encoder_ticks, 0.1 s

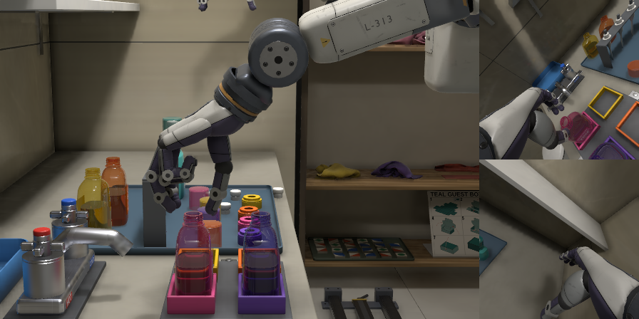R joints 83 50 -49 105 -115 100 -137, 569 -258 393, 0 0 -100, 100 0 0, 96, tips 15 -12 123, 21 106 124, 4 106 125, -13 107 122, -28 104 102. L joints 52 99 -72 94 106 -32 -20, 458 583 141, 4 2 -100, -99 13 -4, 36, tips 15 -21 124, 24 -72 126, 6 -72 126, -10 -41 64, -21 -39 59. Torso joints 716. Base. Camera 244 1483 377, 16 -97 -19, -99 -17 0
2995,2617,1487,3244,743,3191,490,96,15,-12,123,21,106,124,4,106,125,-13,107,122,-28,104,102,2638,3169,1231,3119,3251,1689,1820,36,15,-21,124,24,-72,126,6,-72,126,-10,-41,64,-21,-39,59,716,0,0,2048

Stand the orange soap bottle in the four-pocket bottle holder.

2995,2616,1486,3243,742,3191,489,96,15,-12,123,21,106,124,4,106,125,-13,107,122,-28,104,102,2651,3171,1291,3155,3186,1624,1906,37,15,-20,124,24,-72,126,6,-73,126,-10,-41,65,-21,-39,59,716,0,0,2048
